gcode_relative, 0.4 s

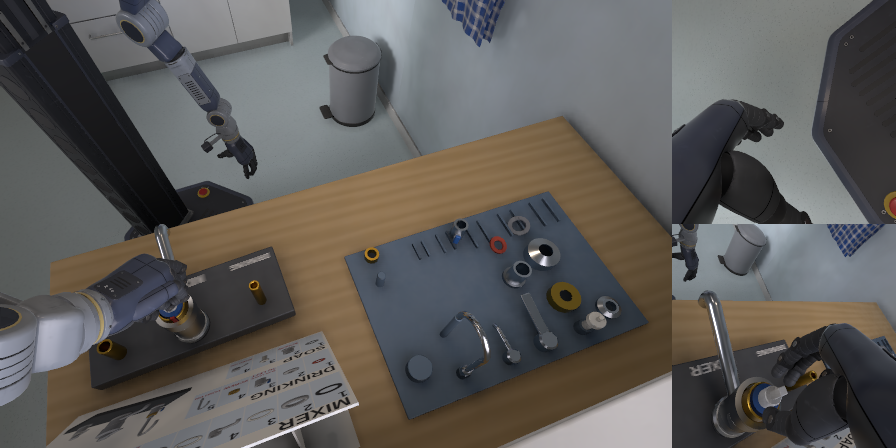R 459 -335 973, -1 5 -100, 6 100 5, 29, tips 15 25 125, 24 69 126, 7 68 126, -10 40 66, -22 40 59. L 82 239 436, -49 0 -87, -87 0 49, 96, tips 15 12 123, 21 -106 124, 4 -106 125, -13 -107 122, -28 -104 102. Base. Camera 766 -398 1505, -21 46 -86, 91 41 0

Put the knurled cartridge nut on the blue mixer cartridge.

T1 G91 G1 X0.5 Y1.1 Z41.6 A0.0 B0.0 C0.0 S28.8
T1 M100 (little) 0.9 -1.0 0.7
